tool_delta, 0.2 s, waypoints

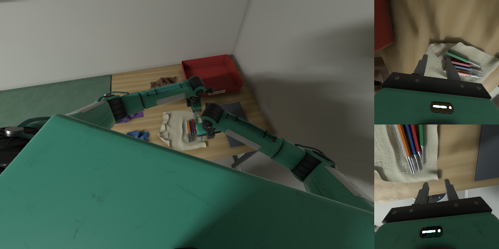R 96 686 292, 0 100 0, 98 0 20, 40. L 40 727 471, -1 100 0, 21 0 -98, 44. Base. Head 18 62. Camera 779, 0 88 47, 100 0 0

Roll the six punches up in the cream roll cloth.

R500500502 L501500500500500494500 E499500
